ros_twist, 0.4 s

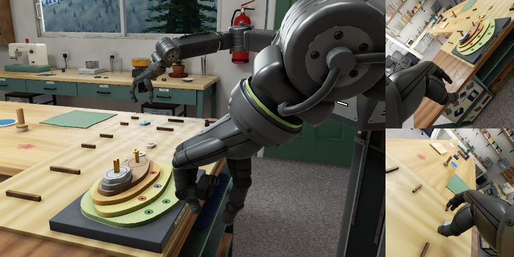R 513 -491 126, 0 1 -100, 84 -54 0, 47, tips 13 10 105, 20 69 106, 5 69 105, -8 34 55, -18 33 50. L 508 345 183, 0 0 -100, -73 68 0, 14, tips 12 -21 104, 13 -58 106, 6 -37 62, -8 -34 55, -18 -33 50. Base. Camera 599 630 366, -22 -93 -30, -97 23 1

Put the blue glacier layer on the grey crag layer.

right_twist: {linear: {x: -0.027, y: -0.141, z: -0.106}, angular: {x: 0.00, y: 0.01, z: -0.04}}
right_gripper: {position: 0.047}
right_thumb: {thumb_x: 0.000, thumb_y: 0.000, thumb_z: 0.000}
right_index: {index_x: 0.000, index_y: 0.000, index_z: 0.000}
right_middle: {middle_x: 0.000, middle_y: 0.000, middle_z: 0.000}
right_ring: {ring_x: 0.000, ring_y: 0.000, ring_z: 0.000}
right_little: {little_x: 0.000, little_y: 0.000, little_z: 0.000}
left_twist: {linear: {x: 0.000, y: 0.000, z: 0.000}, angular: {x: 0.00, y: 0.00, z: 0.00}}
left_gripper: {position: 0.014}
left_thumb: {thumb_x: 0.000, thumb_y: 0.000, thumb_z: 0.000}
left_index: {index_x: 0.000, index_y: 0.000, index_z: 0.000}
left_middle: {middle_x: 0.000, middle_y: 0.000, middle_z: 0.000}
left_ring: {ring_x: 0.000, ring_y: 0.000, ring_z: 0.000}
left_little: {little_x: 0.000, little_y: 0.000, little_z: 0.000}
cmd_vel: {linear: {x: 0.000, y: 0.000}, angular: {z: 0.000}}
